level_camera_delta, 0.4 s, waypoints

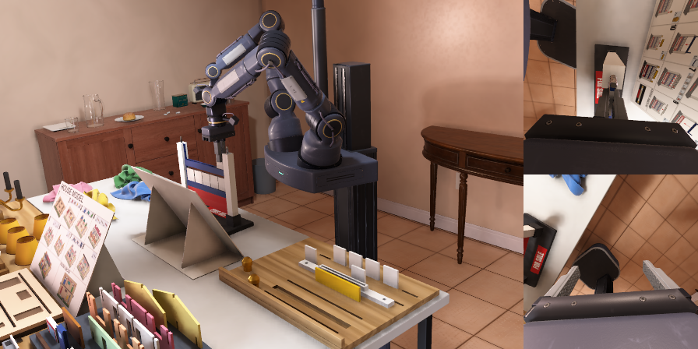R -219 440 2259, 0 100 0, 19 0 98, 110. L -177 478 1790, 0 100 0, -75 0 -66, 5. Base. Camera 737, -2 29 96, 100 7 0

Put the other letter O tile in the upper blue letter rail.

R500500500500500500500 L500507500500500500495 B500500500
